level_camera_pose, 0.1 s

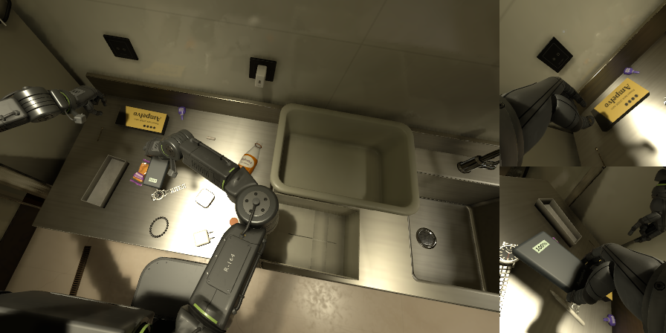R -271 765 343, -5 99 16, -97 -8 22, 58, tips 13 6 105, 18 76 105, 3 76 105, -10 76 102, -23 72 92. L -452 668 472, 3 99 13, -28 13 -95, 11, tips 13 -23 104, 13 -56 106, 5 -36 62, -8 -34 55, -18 -33 50. Base. Camera 1666, 4 92 38, 100 -5 0
R432691336495599516403492522058t500500500i500500500m500500500r500500500l500500500 L387667368503599513472513405011t500500500i500500500m500500500r500500500l500500500 B500500500

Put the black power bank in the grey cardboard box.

R411691333492597522404487523043t503539490i500479499m500486498r500495500 L387668379502599517480517403011l501500499
